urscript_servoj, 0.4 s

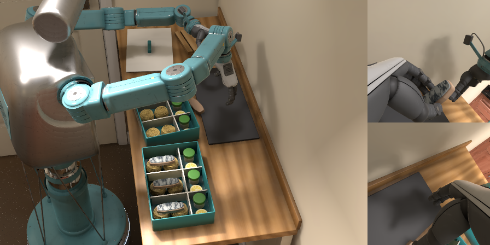R joints 116 28 -107 71 96 -96 130, 591 -222 157, 0 40 -92, -1 -92 -40, 96, tips 15 -11 123, 21 104 125, 4 104 125. L joints 79 10 -59 45 132 -55 3, 615 -60 195, -48 -85 -23, -87 50 -1, 27, tips 15 -27 124, 21 -68 125, 4 -69 125. Torso joints 275. Base. Camera -163 -1390 1386, 32 62 -71, 89 -45 0
servoj([2.0171, 0.4945, -1.8696, 1.2321, 1.6841, -1.6689, 2.2727]) # right
rq_move(0) # right
set_thumb([0.015, -0.011, 0.123]) # right
set_index([0.021, 0.104, 0.125]) # right
set_middle([0.004, 0.104, 0.125]) # right
servoj([1.3709, 0.1773, -1.0286, 0.7846, 2.2982, -0.9658, 0.0599]) # left
rq_move(183) # left
set_thumb([0.015, -0.027, 0.124]) # left
set_index([0.021, -0.068, 0.125]) # left
set_middle([0.004, -0.069, 0.125]) # left
set_torso([0.275])
set_base([0.000, 0.000, 0.0000])

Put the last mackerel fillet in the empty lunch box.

servoj([2.0348, 0.3751, -1.9978, 1.2931, 1.5217, -1.7950, 2.3480]) # right
set_middle([0.004, 0.105, 0.125]) # right
servoj([1.4366, 0.1793, -1.1036, 0.8543, 2.2003, -1.0966, 0.0166]) # left
rq_move(222) # left
set_thumb([0.016, -0.034, 0.122]) # left
set_index([0.021, -0.064, 0.124]) # left
set_middle([0.004, -0.067, 0.124]) # left
